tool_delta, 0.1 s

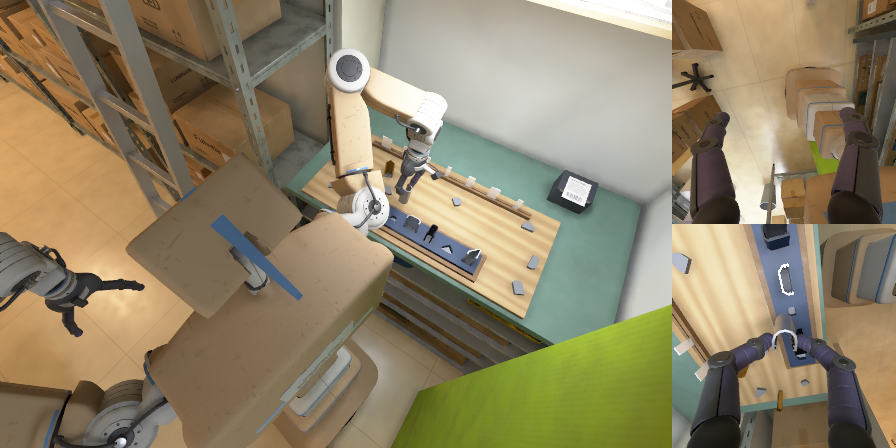R 221 781 616, 0 100 0, -77 0 -63, 22, tips 0 -19 146, 0 20 146. L -527 724 218, 0 100 0, 70 0 72, 126, tips 0 75 146, 0 -74 147. Base. Camera 979, 0 85 53, 100 0 0

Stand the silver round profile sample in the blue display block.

R479507497500499464485t500513495i500480492 L500500500500500500500 B500500500
